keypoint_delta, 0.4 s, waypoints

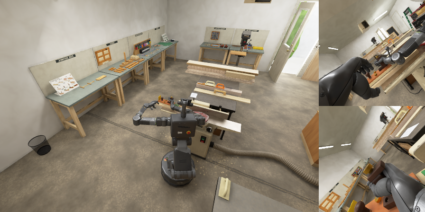R 148 1329 2017, -67 -10 74, 74 -5 67, 0, tips 13 46 120, 21 46 124, 4 45 124, -13 46 121, -28 51 108. L -50 1276 1733, 43 78 45, -54 62 -56, 57, tips 15 -11 124, 21 -83 125, 4 -83 125, -13 -84 121, -27 -85 109. Base. Camera 2289, -1 59 80, 100 1 0

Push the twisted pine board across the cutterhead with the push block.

R485518502501485499501485499t510541470i496473482m502487492r500500500l500500500 L499501502497504497502498503t500500500i500500500r500500500l500500500 B500500500
